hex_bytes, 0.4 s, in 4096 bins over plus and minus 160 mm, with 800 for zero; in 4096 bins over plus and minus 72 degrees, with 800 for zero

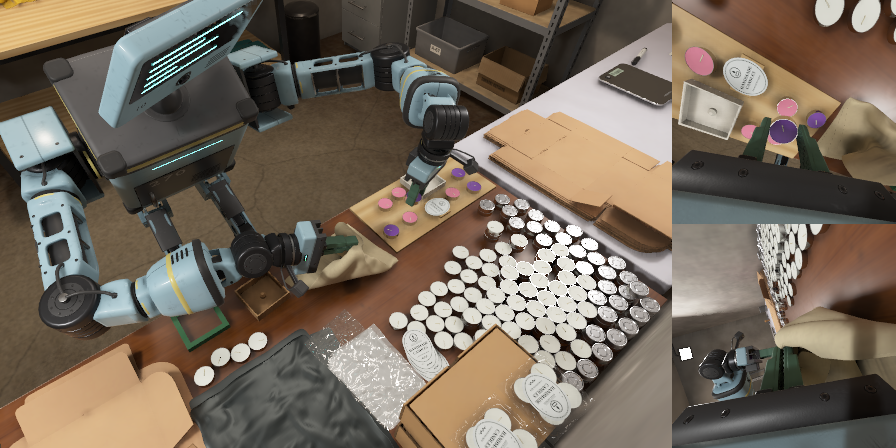R 19 682 536, 92 25 31, -24 97 -8, 3. L 176 700 691, -15 99 1, -59 -8 -80, 36. Base. Camera 789, -1 76 65, 100 2 0

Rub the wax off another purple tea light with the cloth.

800800800800800800F6971524982A87782CC0DB5A800800800
